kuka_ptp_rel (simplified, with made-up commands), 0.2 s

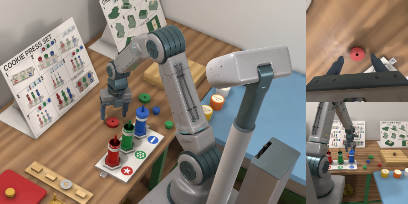R joints 9 32 -8 113 7 35 12, 508 -125 49, 1 0 -100, -55 -84 0, 75. Torso joints 531. Base. Camera -344 1019 1367, 39 -65 -65, -78 -61 13

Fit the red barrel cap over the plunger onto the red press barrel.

PTP_REL {A1 1.53, A2 1.54, A3 1.98, A4 0.29, A5 -1.44, A6 -1.91, A7 -5.83}
GRIP(68.7)
